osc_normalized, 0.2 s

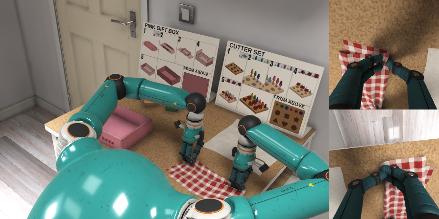R 474 -118 22, -1 0 -100, -100 5 1, 0, tips 0 -2 140, 12 2 142, -12 5 144. L 480 90 24, -1 1 -100, 100 -4 -1, 8, tips 0 14 145, 12 -11 146, -12 -10 146. Base. Camera -402 -522 897, 65 55 -53, 65 -76 0

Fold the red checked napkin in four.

[-0.002, 0.001, 0.012, 0.000, 0.000, 0.000, 0.57, 0.000, -0.035, 0.001, 0.000, 0.023, 0.000, 0.000, 0.019, 0.001, 0.008, 0.000, 0.016, 0.000, 0.000, 0.000, 0.50, 0.000, 0.012, 0.000, 0.000, -0.014, -0.001, 0.000, -0.020, 0.000, 0.000, 0.000, 0.000]
